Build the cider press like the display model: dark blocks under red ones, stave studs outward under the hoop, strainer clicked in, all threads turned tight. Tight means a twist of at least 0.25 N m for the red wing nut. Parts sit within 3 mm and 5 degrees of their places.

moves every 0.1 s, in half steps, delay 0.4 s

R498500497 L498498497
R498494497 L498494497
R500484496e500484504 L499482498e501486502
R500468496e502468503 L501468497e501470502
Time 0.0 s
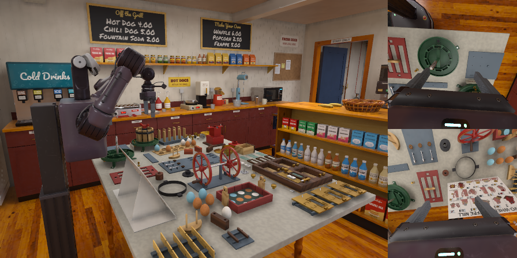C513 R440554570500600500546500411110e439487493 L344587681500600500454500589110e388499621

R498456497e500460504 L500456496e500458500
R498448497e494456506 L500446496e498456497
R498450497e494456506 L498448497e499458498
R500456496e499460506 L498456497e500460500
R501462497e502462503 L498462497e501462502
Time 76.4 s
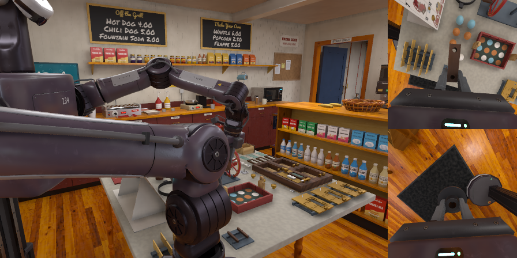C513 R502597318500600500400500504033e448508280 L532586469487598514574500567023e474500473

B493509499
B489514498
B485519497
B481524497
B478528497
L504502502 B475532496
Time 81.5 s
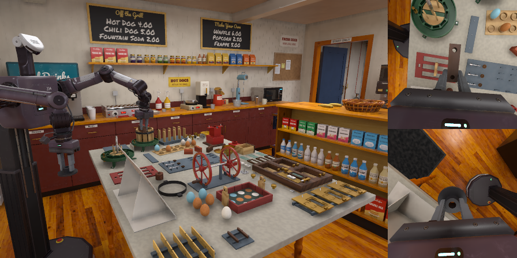C513 R364598489500600500402500519033e300508458 L416587634488598516583501555023e357497652

B456555493
B455556493
B455556494
B455555494
B455555493
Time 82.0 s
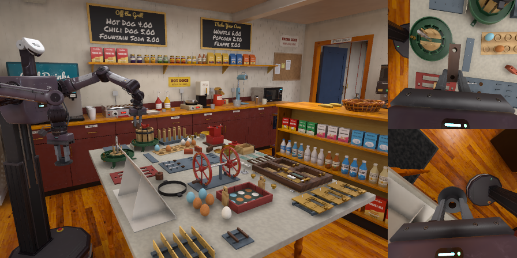C513 R344598519500600500402500522033e279508489 L399587662489598516585501553023e341497681

B456555493
B457553494
B459551494
B460550494
B462547495
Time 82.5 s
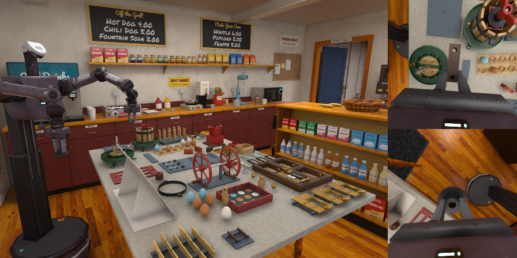C513 R323598552500600500403500524033e257508524 L381587694489598516586501551023e324497714

B464544495
B467541495
B470538495
B473534496
B476530497
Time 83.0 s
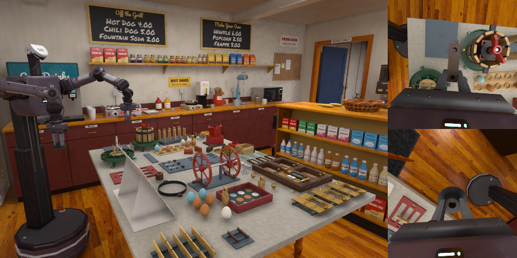C513 R304598582500600500404500526033e238508556 L366587723490598517587501549023e309497744

B479526497
B482521497
B486517498
B490513499
B494508499
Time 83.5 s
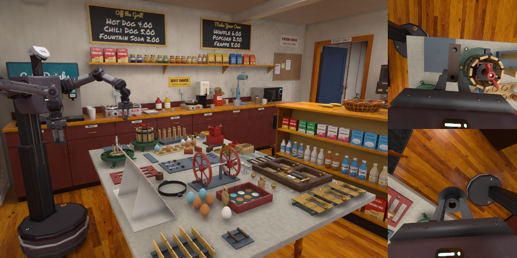C513 R291598604500600500404500528033e225508579 L356587744490598517588501548023e299497766

hold
hold
hold
hold
hold
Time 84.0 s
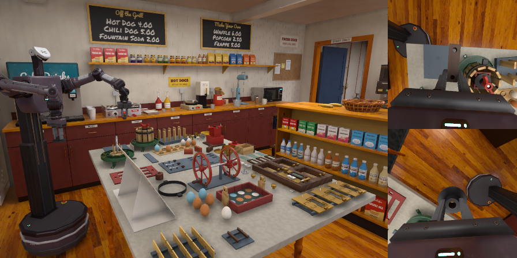C513 R286598614500600500404500529033e220508589 L351587753490598517588501547023e295497775

hold
hold
hold
hold
hold
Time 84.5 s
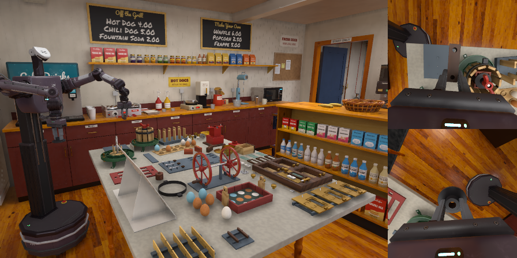C513 R286598613500600500404500529033e219508589 L352587752490598517588501547023e295497775

hold
B501503498
B503508493
B505514487
B507520482
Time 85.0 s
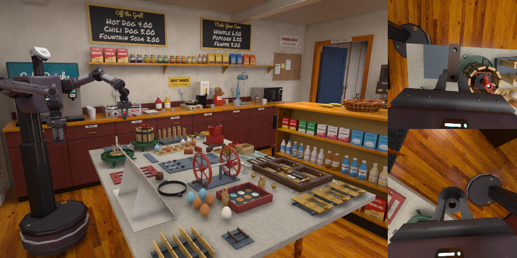C513 R286598613500600500404500529033e219508589 L352587752490598517588501547023e295497775

B509526477
B511531471
B514537466
B516542462
B517546459
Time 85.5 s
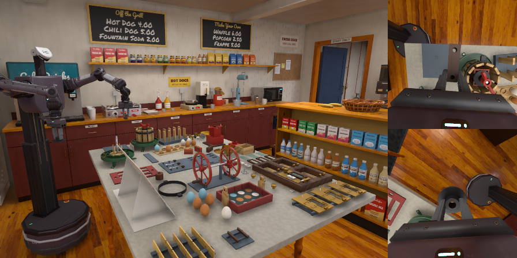C513 R285598615500600500405500532033e218508593 L356586751491598518590501544023e300497776

B519549455
B521553451
B522557447
B523560445
B524562443
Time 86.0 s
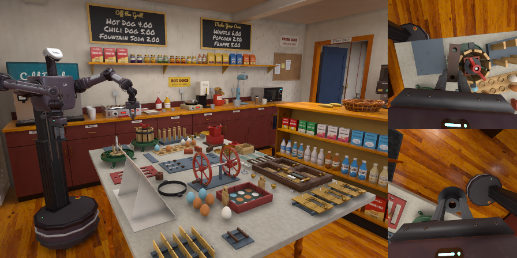C513 R285598621500600500410500545033e215508609 L373587747493598519595501531023e321497779

B525564441
B526565439
B527566439
B527566439
B526566439
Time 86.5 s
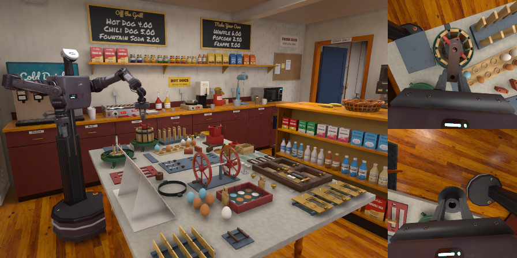C513 R285598632500600500422500562033e214508633 L396587737497598520599501511023e352497779

B526565439
B525564441
B525562443
B524560445
B522557447
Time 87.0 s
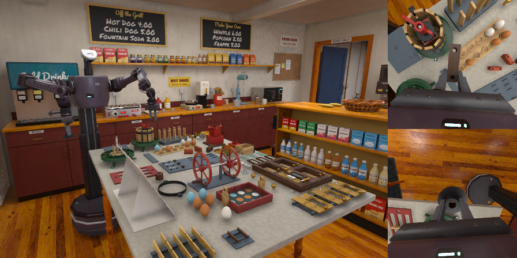C513 R287598643500600500438500579033e219508661 L421587718502598520599501487023e388497769

B520554450
B519550454
B518546458
B516542461
B514537466
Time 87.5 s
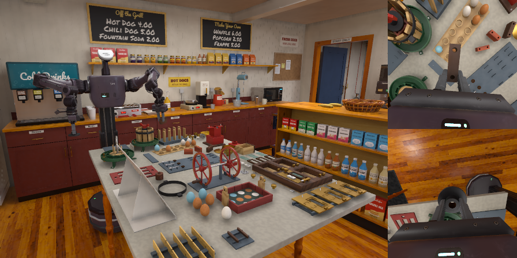C513 R292598652500600500457500590033e229508685 L439587697506598519594501466023e418497754

B511532471
B509526476
B507521481
B505515486
B503509492
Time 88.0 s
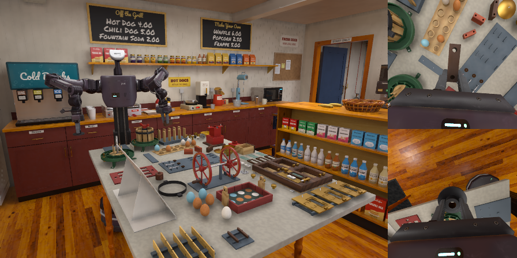C513 R297598658500600500472500596033e239508700 L449587679509598518587501452023e437497739

hold
hold
hold
hold
hold
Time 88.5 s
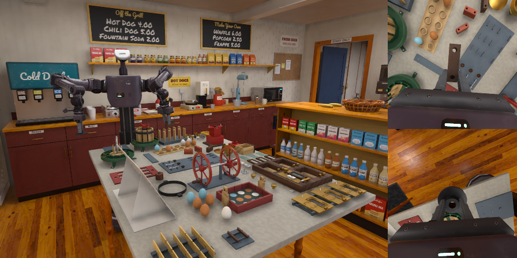C513 R299598661500600500478500598033e245508707 L452587671510598517584501446023e444497732

hold
R501474502 L483500503499510503500
R501454497e509476499 L460498504498524504500
R497450480e517468494 L435496505496538505500
R492460460e528472485 L417498502497548507500
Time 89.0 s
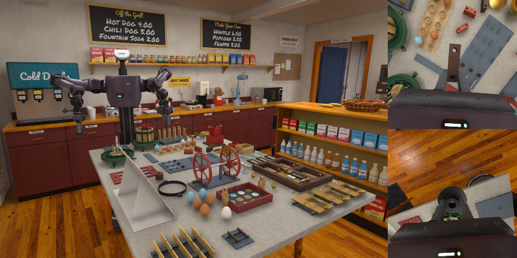C513 R299598660500600500478500598033e245508707 L452586671510598517584501446023e444497732

R487476437e538484474 L400498501498558508500
R485492427e546492467 L388500498498566508500
R488498439 L381500498495568508500
R494496459 L382498500494568506500
R498494482 L384496503495570503500
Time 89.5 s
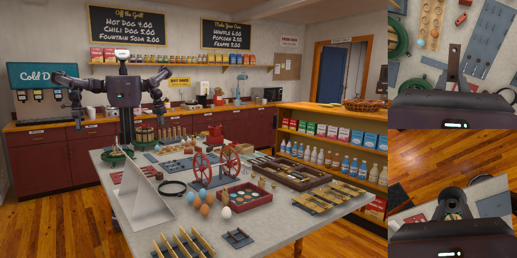C513 R298589656500600500478500598033e247503706 L439586671510599512566502425023e444494733

L384496506497570502500e441486477
L383498504497570502500e434488477
L383498501496568500500e430490478
L384500499494568499500e424492479
L387500499495568496500
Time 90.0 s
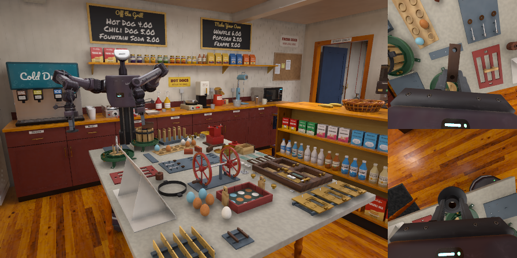C513 R295589641500600500478500598033e254502701 L406587670510599502507502400023e435490730

R502496503 L390500500495568496500
L394506500495564496500
L412526502495552496500
L437546504497538495500
L463566501498524497500e472562473
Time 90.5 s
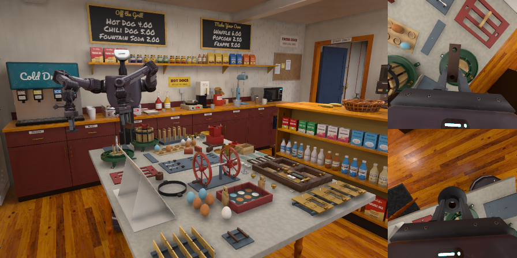C513 R295589641500600500478500598033e254502701 L374587670510599492443499418023e416486725

L487578501497510499500e494580468
L499582503498502501500e502582473
L502576503e497572480
L503560505e490554487
L501542506e493540493
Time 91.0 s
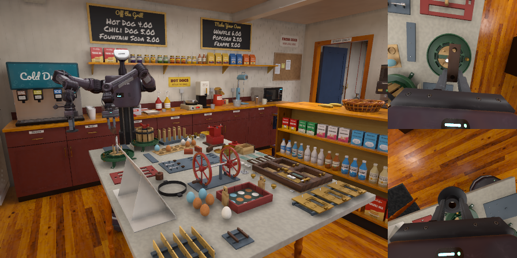C513 R295588641500600500478500598033e255502701 L352597669509599485413501450023e399493720

L500520504e495524496
Le496514498
hold
hold
hold
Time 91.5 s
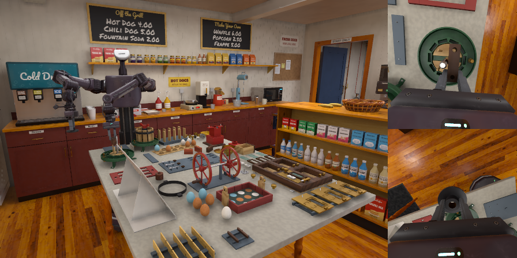C513 R295589641500600500478500598033e254502701 L351616669509598485413500451023e400510716

hold
hold
hold
hold
R503494505 L500496507
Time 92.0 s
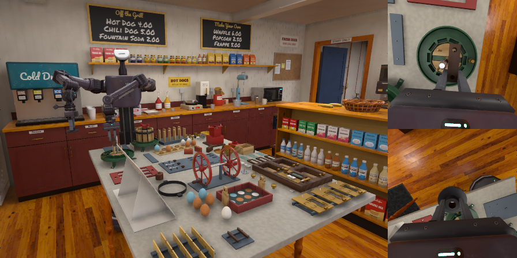C513 R295589641500600500478500598033e255502701 L351617669509598485413500451023e400511715

L499494510
R503496505 L501494509
hold
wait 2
L502506499
L501514497
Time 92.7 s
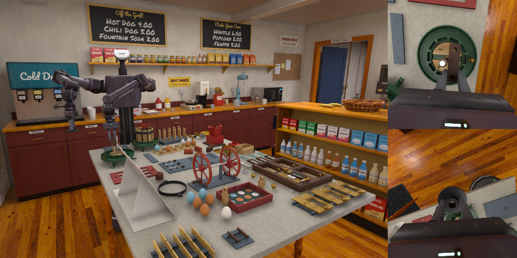C513 R295588641500600500478500598033e254502701 L351616670509598485413500451023e400510716

L500514500
L501512502e496522498
L502520503e502536496
L503532505
L502540503e492540498
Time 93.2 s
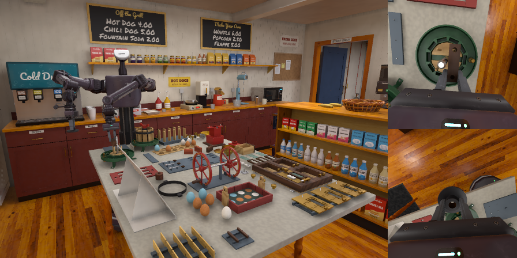C513 R295589641500600500478500598033e254502701 L351618670509598485413500451023e399512715

L500544504e492548498
L502540503e493544500
L502534503
L502524503
L502514503
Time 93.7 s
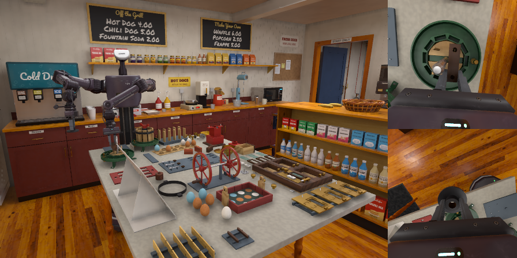C513 R295589641500600500478500598033e254502701 L351627669509598485413500451023e400519715

Le496514500
L502500503
hold
hold
L502500503500500500510
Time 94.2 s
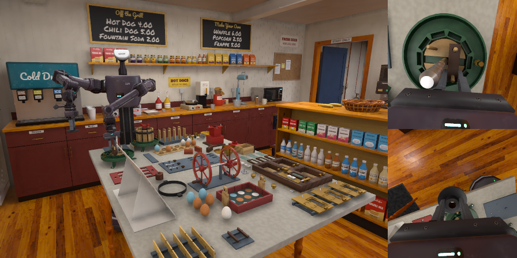C513 R295589641500600500478500598033e254502701 L351634670509598485413500451023e399527715

hold
hold
hold
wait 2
L500484504e503504501
L500460504e514498501
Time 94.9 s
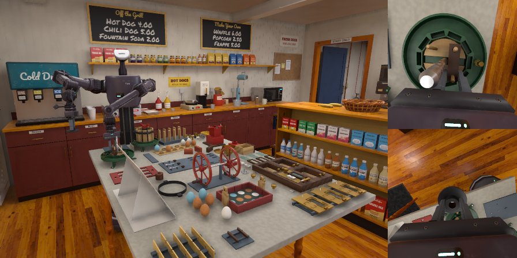C513 R295589641500600500478500598033e254502701 L351634670509598484413500451033e399528715

L504432502
L504404502
L512390504e517430501
L530392507500498500500e528418507
L557410512500496500540e548424513
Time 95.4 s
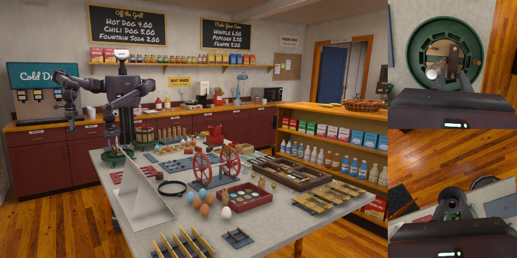C513 R295588641500600500478500598033e254501701 L351629670509598485413500451033e401527715

L588442516502492499540e562432520
L610472519503490501540e577452525
L620488520501490502540e591478529
L624498522500490500540e591490533
R500496504 L623500525500490500540
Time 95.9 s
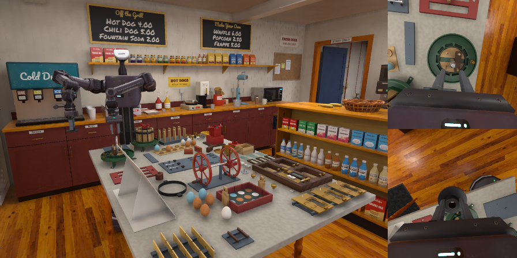C513 R295588641500600500478500598033e254502701 L360602671509598484414500449033e411508716

L622498526500490500540
L623498528502490499528
L623498528502490499500
L624500529500490500500
L623500532499488498500
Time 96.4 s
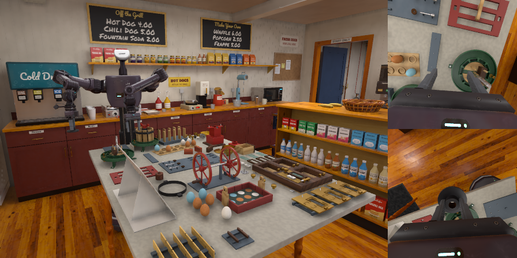C513 R296589641500600500478500598033e254502701 L393600676510599486419499441073e436500726

L624498534499488498500
L623498535500490500500
L621498536500490500500
L620498539501490497500
L618498540501490497500
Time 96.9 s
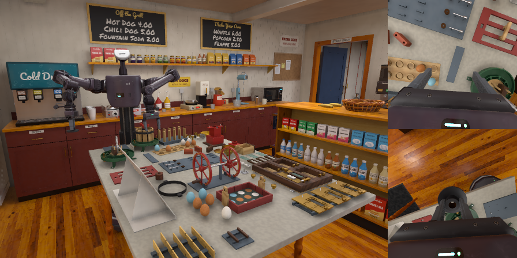C513 R295588641500600500478500598033e254502701 L427600683512598487426500433102e459501744

L616500539500488500500e530532564
L618500542500488500500
L618500547499490498500
L615496546499490498500
L615498549499488498500
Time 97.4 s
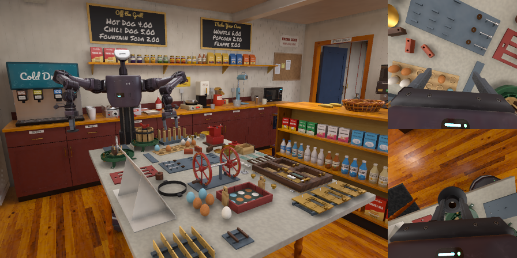C513 R296588641500600500478500598033e254502701 L460600693513598488433500426102e472505765

L613498550499488498500
L611498551499490498500
L608500553499490498500
L603512552500490500500
L593530548500492500500
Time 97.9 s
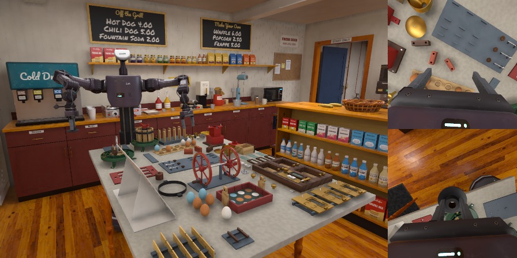C513 R296588641500600500478500598033e254502701 L493601705514598489441500419102e477513783

L576546540501492497500
L559560532501494497500e502522477
L542568523499496498500e502528473
L530572519499496498500
L519570512
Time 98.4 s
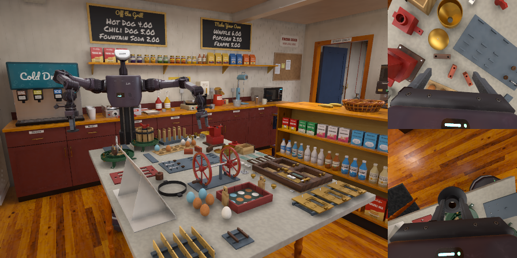C513 R296588642500600500478500598033e254502701 L522606719515598490449499414102e478517789

L511568510
L506564506
L503562505
L499556503500498500500
L498546504
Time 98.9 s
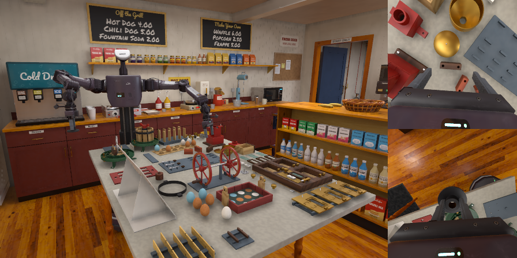C513 R296588641500600500478500598033e254502701 L532625724516598491451500413102e478523783

L497530502
hold
L498498501
hold
hold
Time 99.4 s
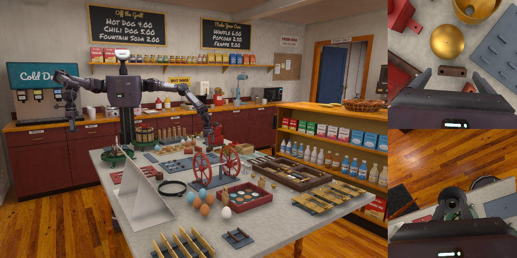C513 R296588641500600500478500598033e254502701 L533641724516598492452500412102e476530775

hold
hold
hold
L494496501
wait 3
L495516503499502498500
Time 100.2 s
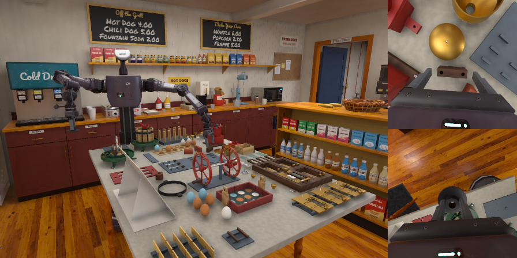C513 R296588641500600500478500598033e254502701 L533642724516598491452500412102e476532774

L490534504
L493538504
L497532502
L497518502
hold
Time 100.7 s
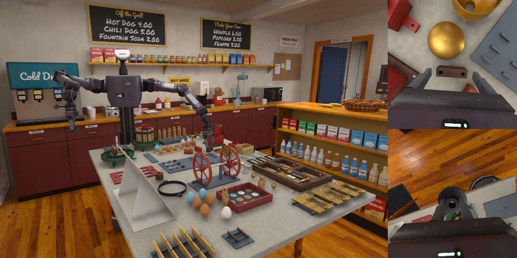C513 R296588641500600500478500598033e254502701 L532645724517598491451500413102e476532774

hold
L498496504500500500460
L497498502500500500460
L498498501500500500460
hold
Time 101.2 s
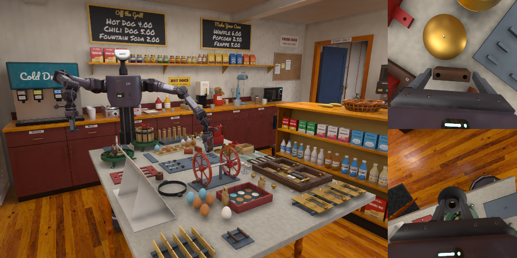C513 R296588641500600500478500598033e254502701 L532651724517598491451500413102e474537772

hold
L497498502500500500460
L497496502500500500490
L497496502500500500490
L498498504499500498490
